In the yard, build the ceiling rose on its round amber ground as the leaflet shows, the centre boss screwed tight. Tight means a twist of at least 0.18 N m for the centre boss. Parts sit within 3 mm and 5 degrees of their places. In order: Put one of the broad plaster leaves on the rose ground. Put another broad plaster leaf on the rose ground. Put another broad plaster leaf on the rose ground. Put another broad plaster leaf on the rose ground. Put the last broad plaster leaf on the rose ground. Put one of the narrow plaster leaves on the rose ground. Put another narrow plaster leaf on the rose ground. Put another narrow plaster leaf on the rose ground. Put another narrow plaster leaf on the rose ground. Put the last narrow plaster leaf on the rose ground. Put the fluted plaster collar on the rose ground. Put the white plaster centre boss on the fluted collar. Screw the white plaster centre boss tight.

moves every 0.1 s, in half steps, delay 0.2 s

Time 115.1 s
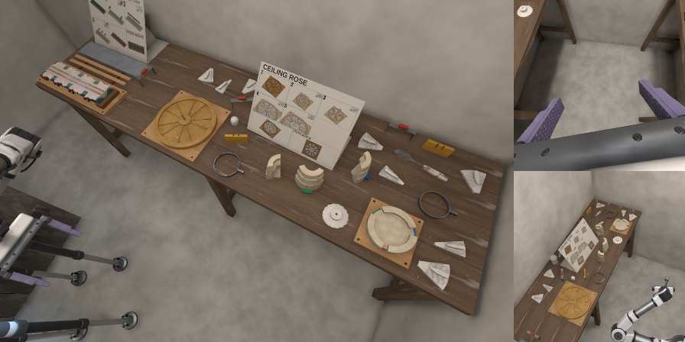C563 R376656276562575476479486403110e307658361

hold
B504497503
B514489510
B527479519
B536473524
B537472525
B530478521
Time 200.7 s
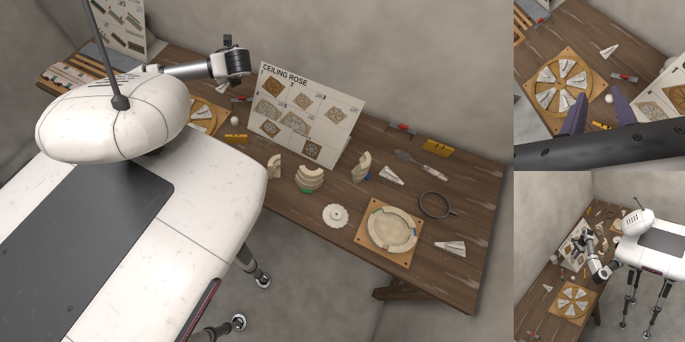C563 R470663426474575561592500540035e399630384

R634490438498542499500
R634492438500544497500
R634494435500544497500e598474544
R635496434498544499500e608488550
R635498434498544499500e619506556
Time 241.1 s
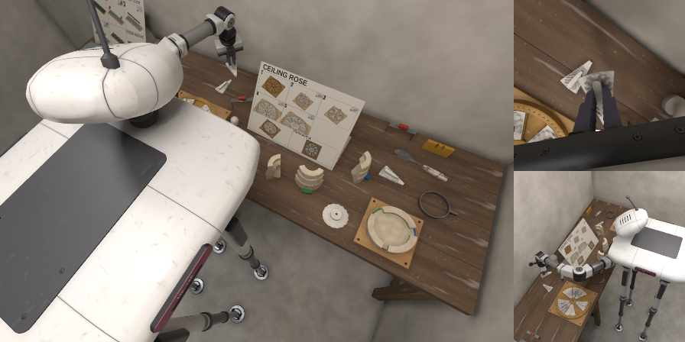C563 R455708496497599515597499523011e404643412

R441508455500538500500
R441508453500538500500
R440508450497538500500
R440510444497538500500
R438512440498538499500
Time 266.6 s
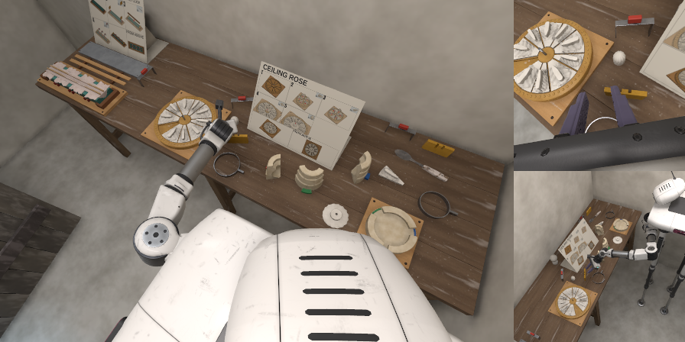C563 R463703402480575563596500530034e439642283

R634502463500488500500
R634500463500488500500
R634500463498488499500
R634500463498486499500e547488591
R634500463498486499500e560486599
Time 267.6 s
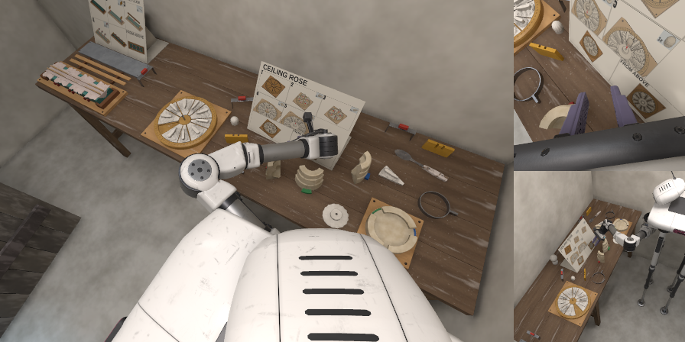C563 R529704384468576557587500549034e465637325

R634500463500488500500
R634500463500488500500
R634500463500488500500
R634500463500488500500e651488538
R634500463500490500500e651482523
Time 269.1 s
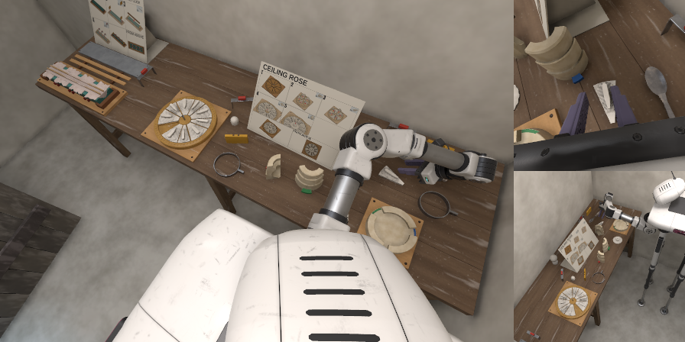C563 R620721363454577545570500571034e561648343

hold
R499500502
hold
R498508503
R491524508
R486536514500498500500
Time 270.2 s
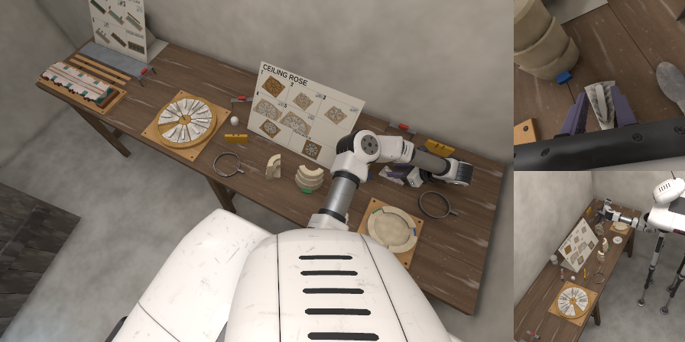C563 R616735368454577545570500572034e560655344

hold
R500500500500500500466
hold
hold
hold
hold
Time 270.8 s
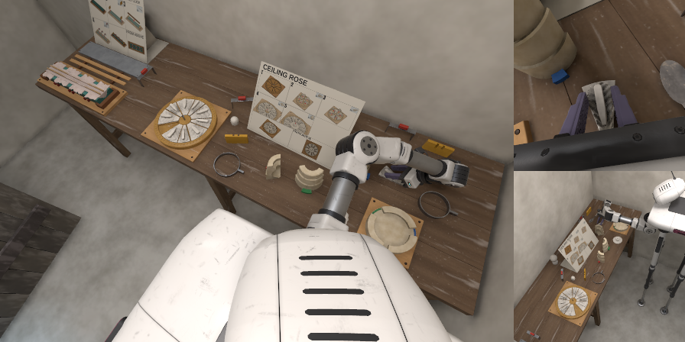C563 R616737368454577545570499572031e560656345

hold
hold
hold
R500468500
R500436500497500500500
R500406500496498499500
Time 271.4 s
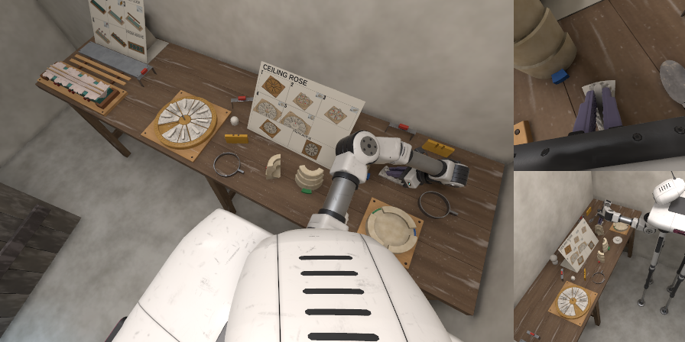C563 R616737368454577545570500572011e560655345

R498396499495496496500
R501392498493500492500
R501394498487508487500
R494396501480516484500
R479404504477524481500
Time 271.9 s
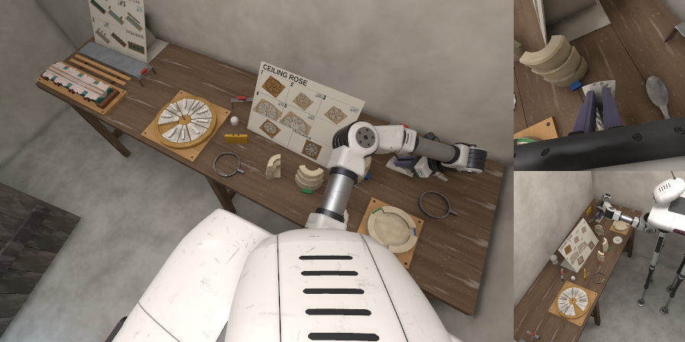C563 R616712368458580542570500572011e552640344

R454428507477532481500
R429454512478536485500
R409476517483540489500
R401488518489544494500e360504499
R395496519497542500500e366532498
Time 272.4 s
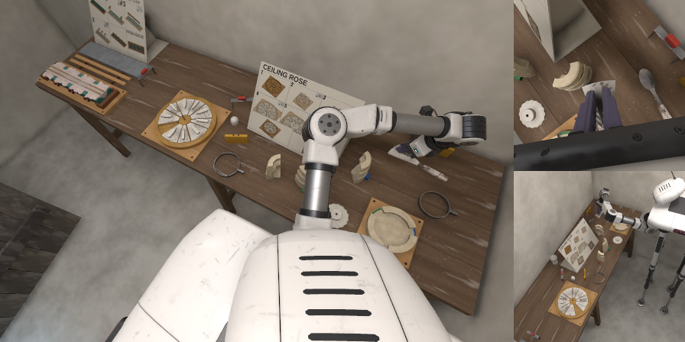C563 R605693369480592533586500551011e523631346

R394498521503534502500e375536490
R393500522508520503500
R394500521508508503500
R411500516506496502500
R432500512502490501500
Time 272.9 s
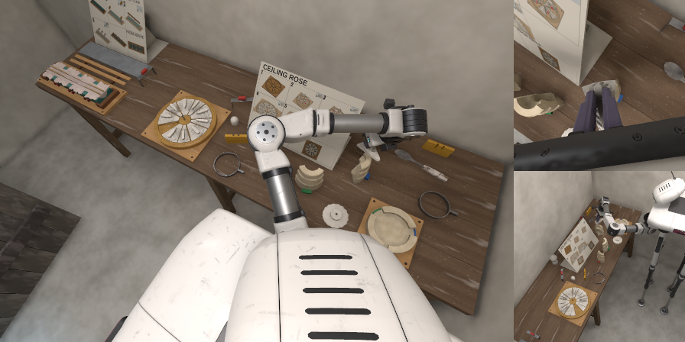C563 R578692375491592538597500524011e492635341

R464500507
R488500503
hold
R500500500
hold
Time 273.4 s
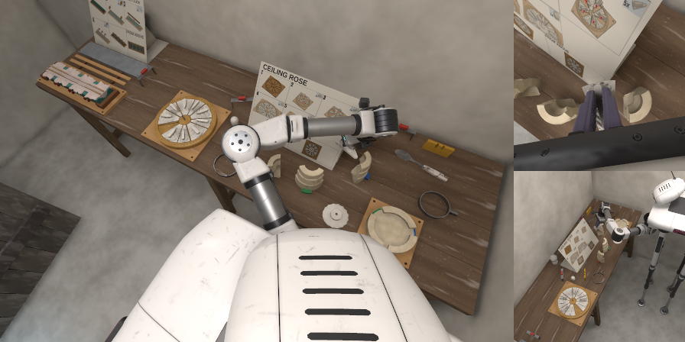C563 R566692377488591539596500528011e484635338

hold
hold
R500502500
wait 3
B500501500
B500505500
B500510500
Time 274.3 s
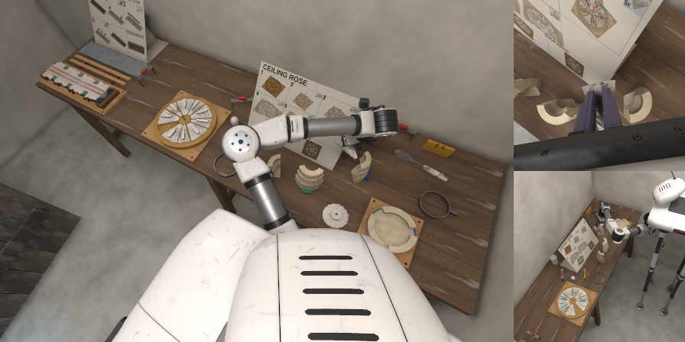C563 R566692377488591539596500528011e484635338

B500516500
B500521500
B500526500
B500530500
B500534500
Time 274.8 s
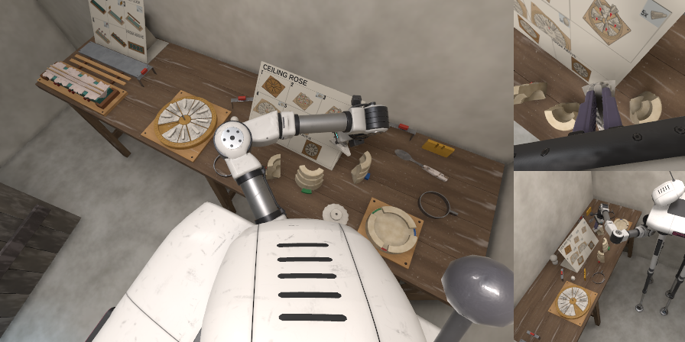C563 R557692382488591539596500528011e477635342

B500538500
B500541500
B500543499
B500544499
B500544500
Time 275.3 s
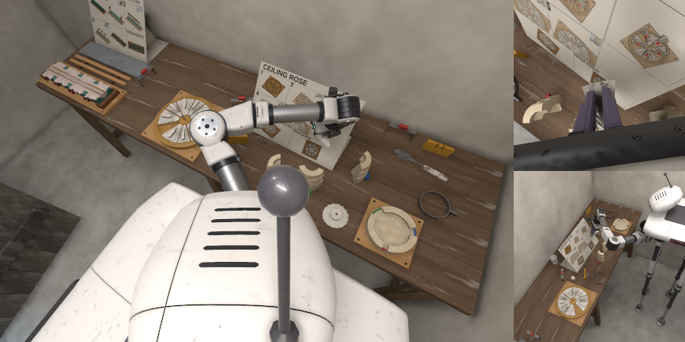C563 R541692391488591539596500528011e460635352

B500544500
B500544500
B500543500
B500541500
B500538500
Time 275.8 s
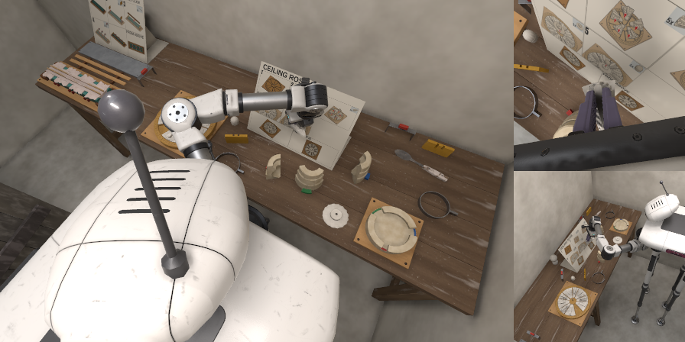C563 R522692402488591539596500528011e440635363

B500535500
B500531500
B500527500
B499522500
B499517500
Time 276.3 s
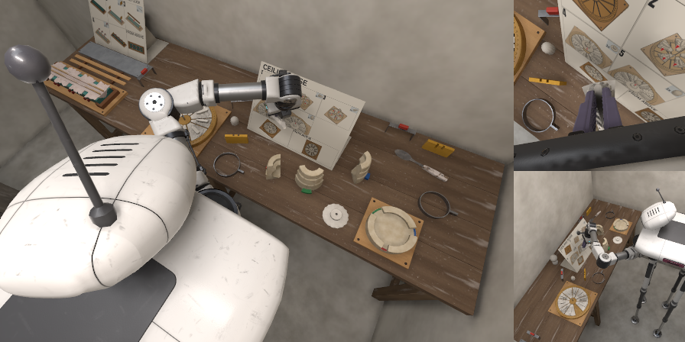C563 R507692411488591539596500528011e425635372

R501498498 B500512500
hold
hold
hold
hold
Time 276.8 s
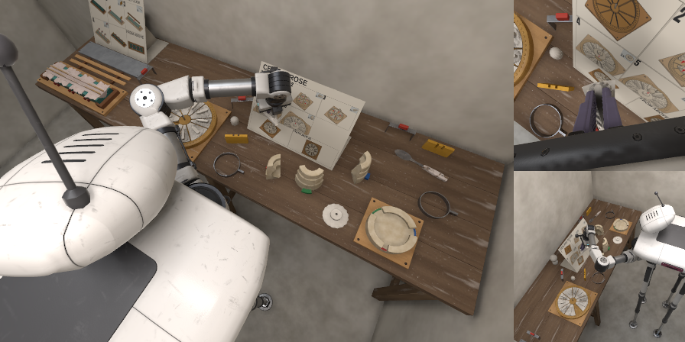C563 R502692414488591539596500528011e420635375

hold
hold
hold
R494500501
R468500505502494501500
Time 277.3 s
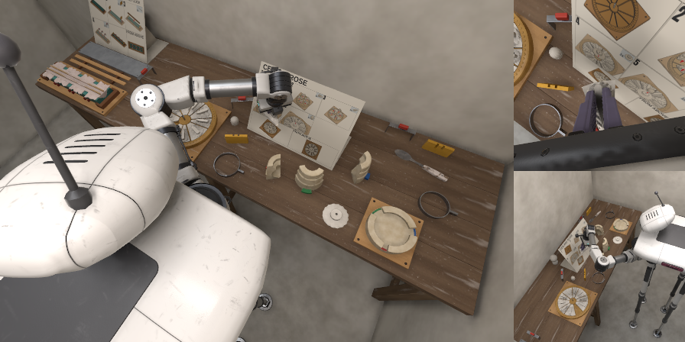C563 R502692413488591539596500528011e420635375

R436500510503486500500
R406498515503478500500
R389498517502476501500
R384500517502474501500
R384500517502474501500
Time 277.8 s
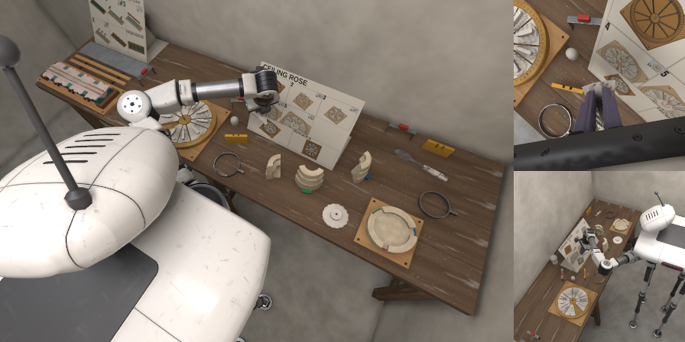C563 R485692416483591539591500541011e409635367

R385500519502474501500
R385500519500474503500
R384504517500472503500
R385508516500470500500
R395512513498462499500
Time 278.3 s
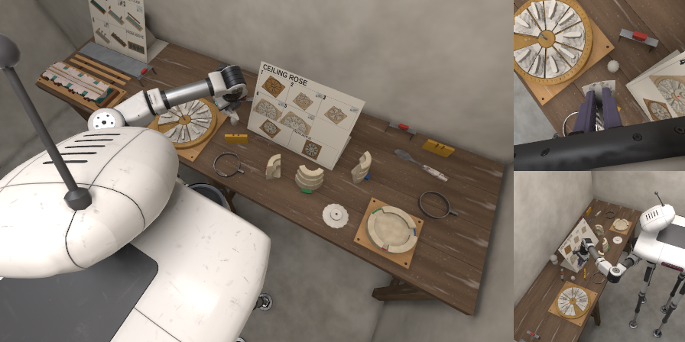C563 R455692421473590535579500561011e394636353

R404512511497456498500
R416514510497452498500
R424514509498450496500
R429516505498450499500
R432516505500452503500e496514502
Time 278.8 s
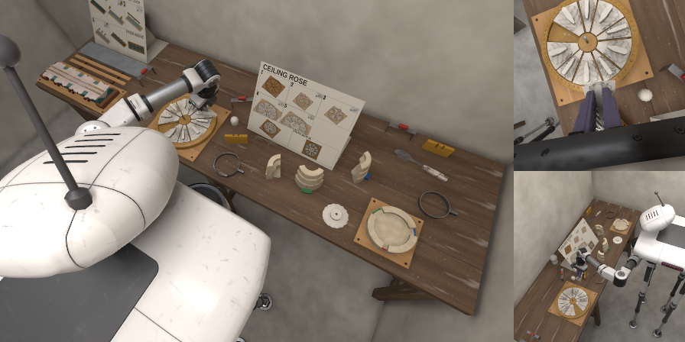C563 R431695424465592520550500586011e388638347

R434518506502452507500e499510504
R434520506504452508500e504510511
R434522506503452512500
R431524506502454514500
R427528505501454518500
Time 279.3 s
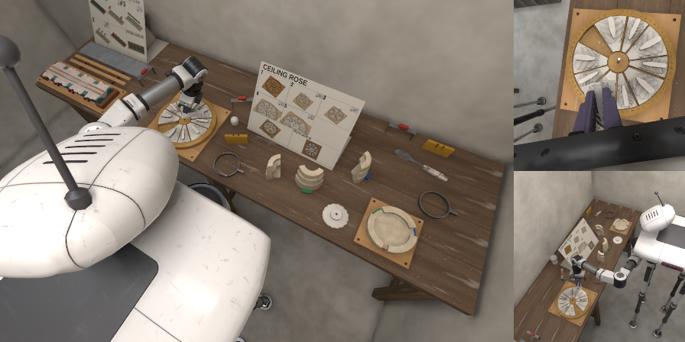C563 R413701425455589504509500600011e388641349

R424532506498456522500
R418540506495458522500
R413548507495460522500e524512534
R411560509496466517500e520516529
R417566511498476512500
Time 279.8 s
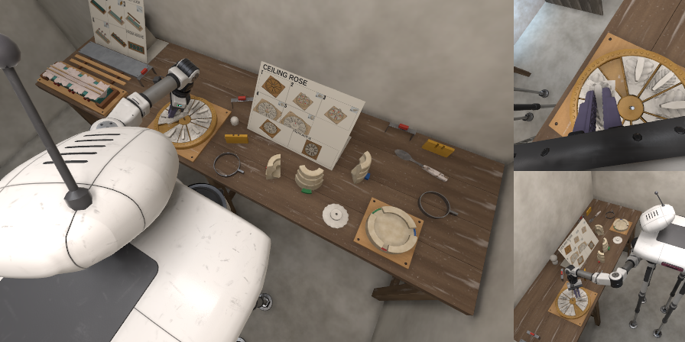C563 R393710426443580481470501595011e392645356

R438566507499486504500
R463556504500494503500
R485534503
hold
hold
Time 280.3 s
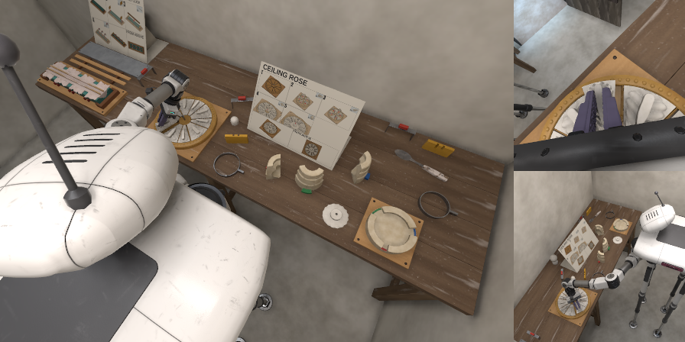C563 R379725428441576473458500591011e394653360

hold
R502504504
R501508508500500497500
R501510511
R501508508
R501510506500502500500
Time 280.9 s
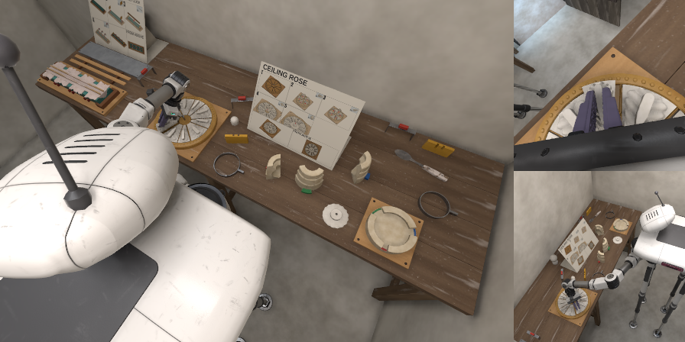C563 R379726429442577473458500591011e395654361

R500512503
R502514501
R502514501
R500514500
R500510500
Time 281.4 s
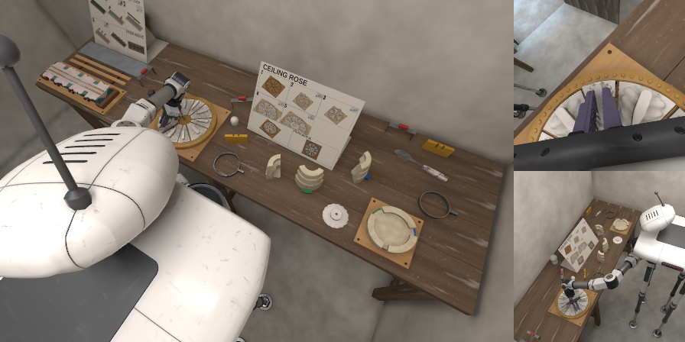C563 R379729430442577473459500591011e395656362

R500506500
hold
hold
R500504500500500497517
hold
hold
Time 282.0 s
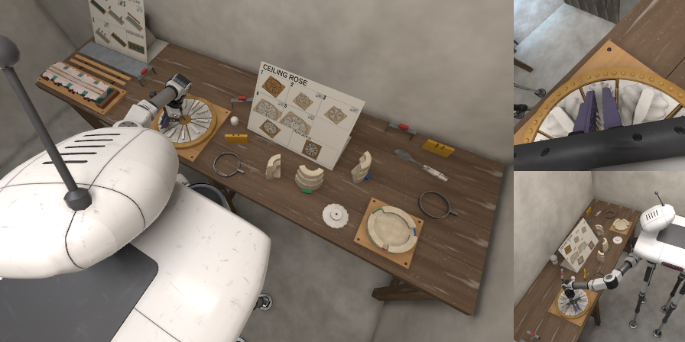C563 R379730430442577473459500591011e396656362

R498502499500500500500
hold
R500498500
R500478500
R499440502500502500500
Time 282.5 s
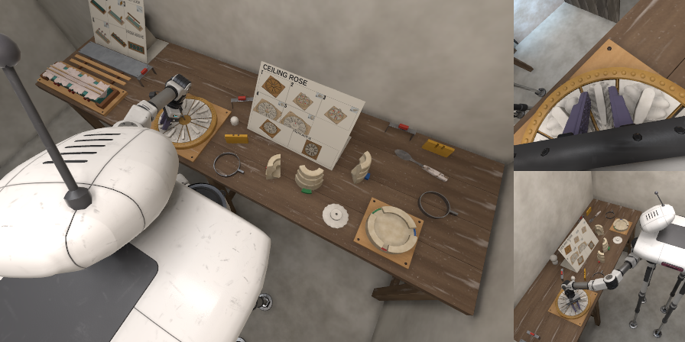C563 R379731430442577473458500591028e395657362

R517410498501508498500
R552398496501516496500
R583402492502524491536
R600408490504528485500
R611416489506530477500
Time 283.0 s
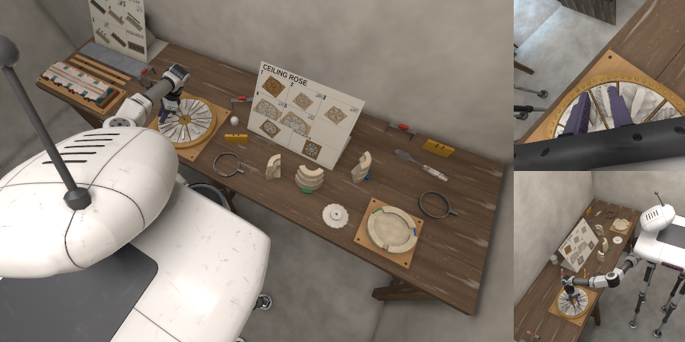C563 R386713430442578479466500594028e394643357

R617420488505532468500
R618428484503534464500
R618436477501534463500e487486474
R620446468500534462500
R624454460497536462500
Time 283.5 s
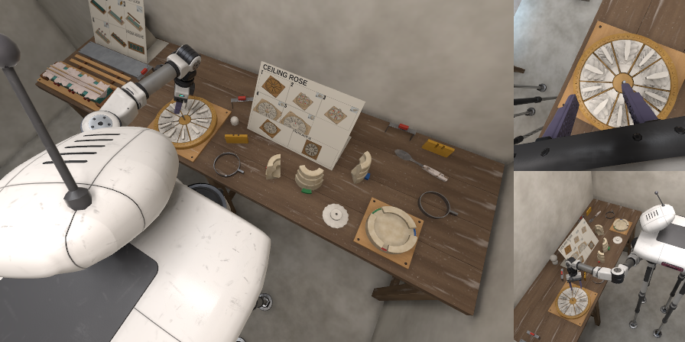C563 R414692426458591498494500600064e392632350

R624462453495538465500
R627466443494540469500
R626472434493542479500
R624478430496544489500e517500524
R621484428500544497500
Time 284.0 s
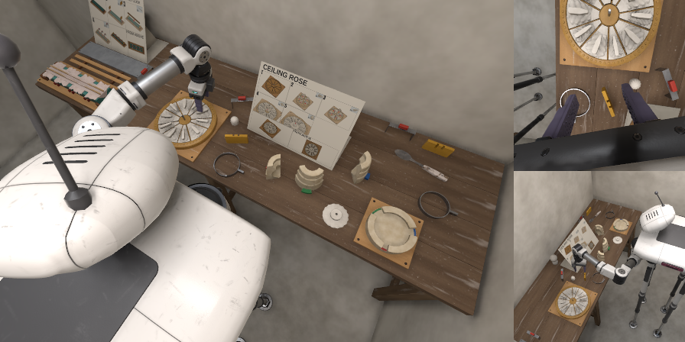C563 R446681414486599504528500596064e391632348

R618488425500544503500
R617492424503546505500
R616496421503546505500
R613500419503546502500e561486549
R613500416502546501500
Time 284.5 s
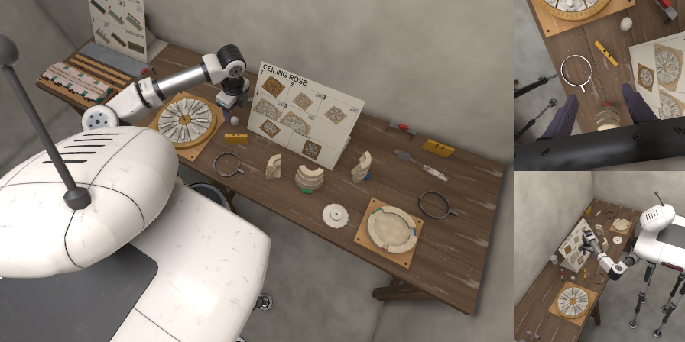C563 R476677396488599511563499578064e402627357

R611500415500546500500e579508565
R611500412500546500500e590516569
R608500410500546500500e602506561
R606500405500546500500
R601498402504544501500e623494544
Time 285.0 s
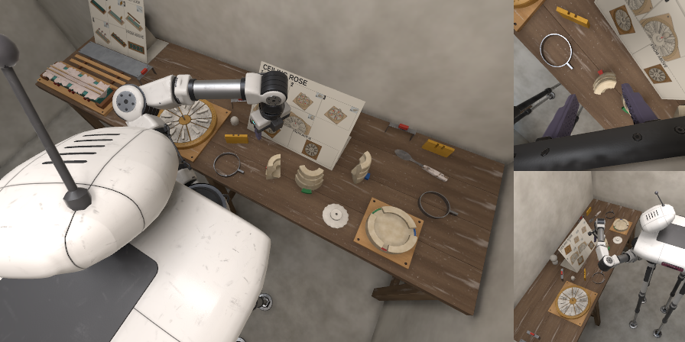C563 R505677374492598517589500546064e423627372

R597500401512544502500e637496537
R591500399519544502500e646486522
R585498396524542502500e658480503
R579504394531540499500e664480487
R575518396532538498500e669490471
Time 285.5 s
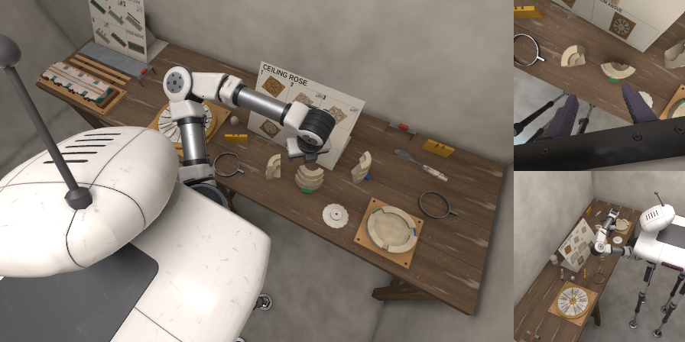C563 R532677345499595531600500504064e459623379

R570544405534538496500e660492456
R565574424532536492500e650524459
R556602445527536491500e629546467
R546622468522534492500e601554473
R537632486515532494500
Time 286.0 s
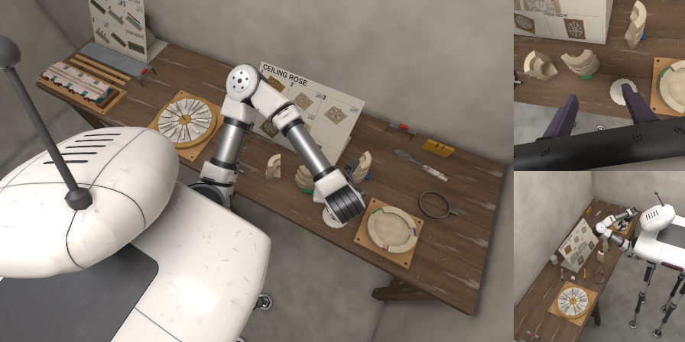C563 R549688325514583553597500475064e499626370

R528636497508530496500
R521624506504524498500
R513602510501516498500
R507568508
R502532504
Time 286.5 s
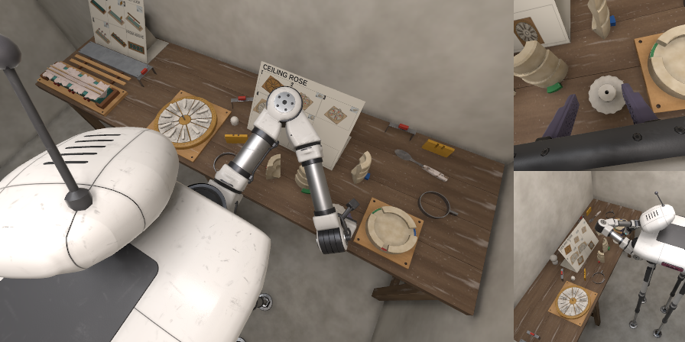C563 R557720322531576557588500452064e513640367

hold
hold
R507518508
R515538517
R516546518499502502500
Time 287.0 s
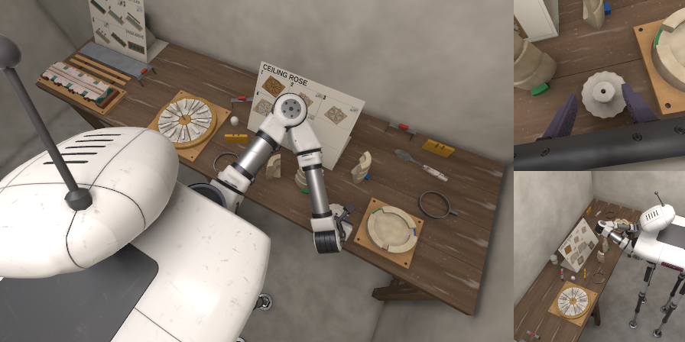C563 R558726323532576556587500450064e514643368

R512542514
R508534509
R505526504
hold
R500504500
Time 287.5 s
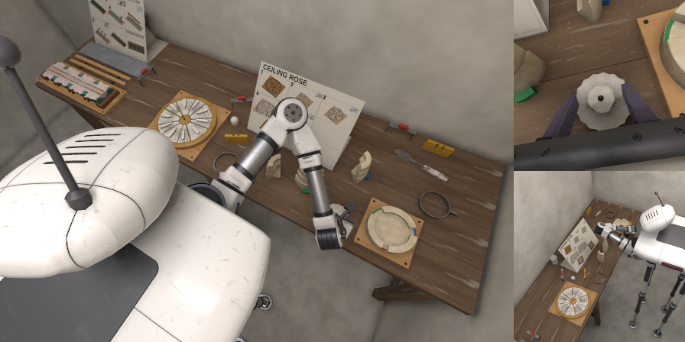C563 R561737327532577555586500450064e515649369

hold
R500500500500500500460
R500500500500500500460
R500500500500500500460
R500500500500500500460
R500500500500500500460
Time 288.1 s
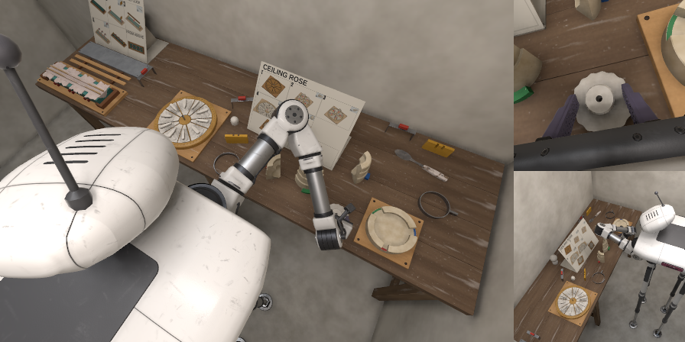C563 R561738327532577555586500450051e515649369

R500500500500500500490
R500500500500500500490
R500500500500500500490
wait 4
R500462500e489468501
R499420502498498499500e473444504
R499384502500492500500e466424501
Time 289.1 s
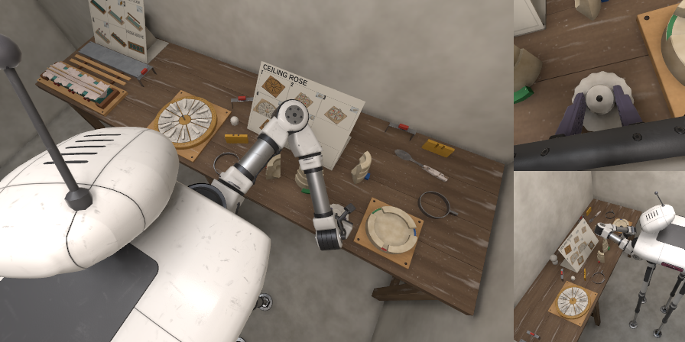C563 R561733327532577555586500450041e515647369

R498372503500486500500
R499364504501484498500
R493368512501482498500e454436499
R476390543502480501500e436478529
R456418580502480501500e406494548
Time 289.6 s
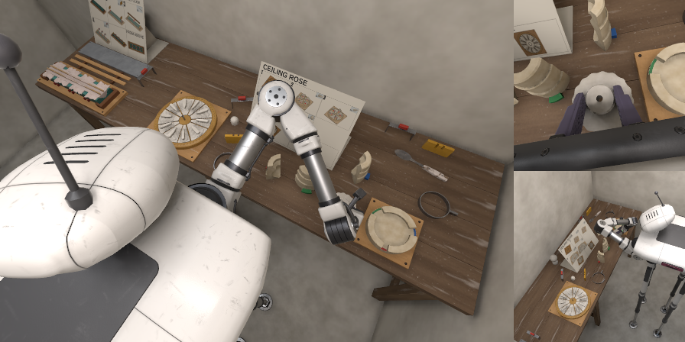C563 R560703328527577558591499459041e504629369

R441452609502478501500e384500553
R432474620502476501500
R428490619500476500500
R427496618500476500500
R421500616503476500500
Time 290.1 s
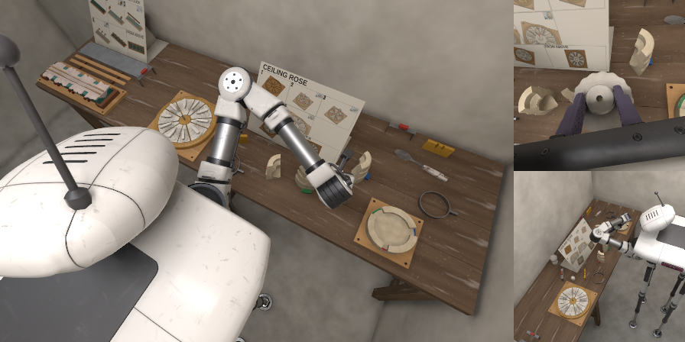C563 R545691354515577562597500478041e475629380

R414500611503474500500
R407500605500474500500
R403500599500474500500
R400500597500474500500
R397500594502472501500
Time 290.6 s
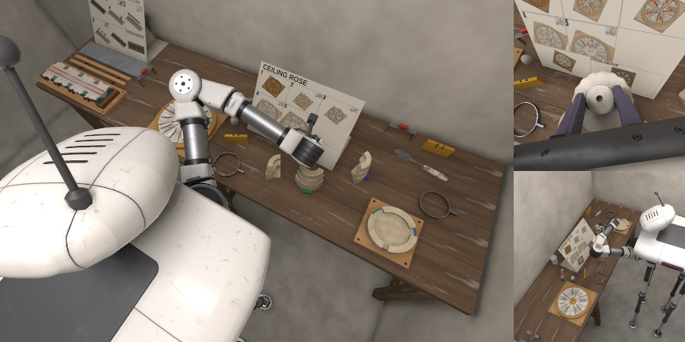C563 R522691382501577564600499500041e441631381

R393500589502472501500
R391500585502472501500
R387500584500472500500
R387500581500472500500
R385500577502474501500
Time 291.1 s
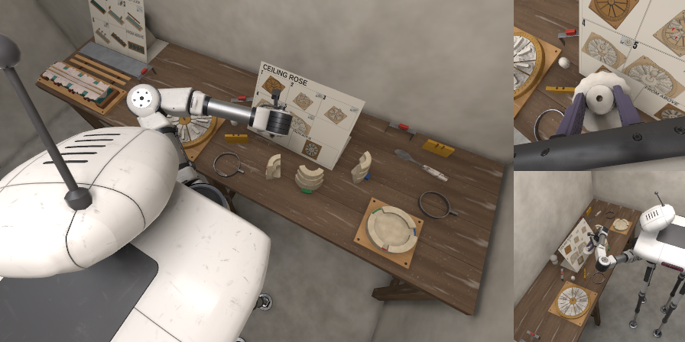C563 R491691407483577562596500527041e414634371

R383500576502474501500
R381500572502474501500
R380500568500474500500
R376500562500474500500
R374500558502476501500
